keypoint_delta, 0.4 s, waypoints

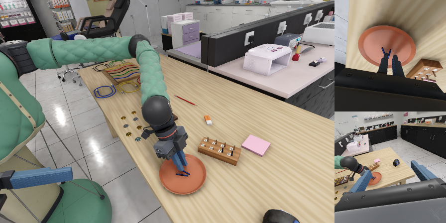R -162 210 103, 93 22 29, 31 -8 -95, 110. L 1 478 367, 28 94 -21, 59 0 81, 13. Camera 511, -6 57 82, 100 10 0

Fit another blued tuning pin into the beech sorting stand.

R500500500500500500500500500 L502515498500500501500500501
